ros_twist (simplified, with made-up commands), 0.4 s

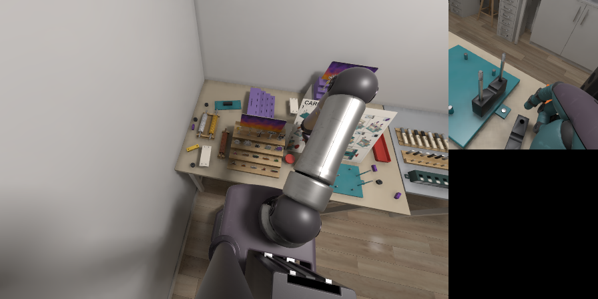R 401 -247 54, 7 -37 -93, -98 -19 0, 57, tips 15 -3 124, 15 96 125, 6 43 74, -10 40 66, -21 39 60. Base. Camera 3 164 880, 42 8 -90, 19 -98 0

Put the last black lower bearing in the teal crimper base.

twist: {linear: {x: -0.001, y: 0.001, z: -0.031}, angular: {x: 0.00, y: 0.00, z: 0.00}}
gripper: {position: 0.057}
thumb: {thumb_x: 0.000, thumb_y: 0.000, thumb_z: 0.000}
index: {index_x: 0.000, index_y: 0.000, index_z: 0.000}
middle: {middle_x: 0.000, middle_y: 0.000, middle_z: 0.000}
ring: {ring_x: 0.000, ring_y: 0.000, ring_z: 0.000}
little: {little_x: 0.000, little_y: 0.000, little_z: 0.000}
cmd_vel: {linear: {x: 0.000, y: 0.000}, angular: {z: 0.000}}
